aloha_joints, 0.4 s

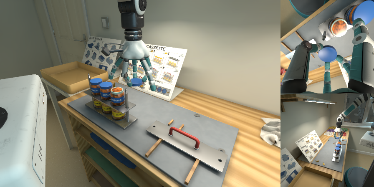R joints -28 17 119 -1 43 1, 460 208 1030, 1 -1 -100, 89 45 0, 52, tips 0 -32 147, 97 -32 141, 21 29 147, -20 28 147, -97 -31 140. Torso joints 753. Base. Camera 227 -247 1252, 43 76 -48, 87 -49 -1
[-0.483, 0.293, 2.083, -0.013, 0.759, 0.021, 0.33, 0.000, -0.032, 0.147, 0.097, -0.032, 0.141, 0.021, 0.029, 0.147, -0.020, 0.028, 0.147, -0.097, -0.031, 0.140, 0.753, 0.000, 0.000, 0.000]

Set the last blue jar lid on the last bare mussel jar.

[-0.635, 0.271, 2.162, 0.002, 0.710, 0.153, 0.23, 0.000, -0.026, 0.145, 0.097, -0.032, 0.141, 0.018, 0.025, 0.145, -0.018, 0.024, 0.145, -0.097, -0.032, 0.140, 0.753, 0.000, 0.000, 0.000]
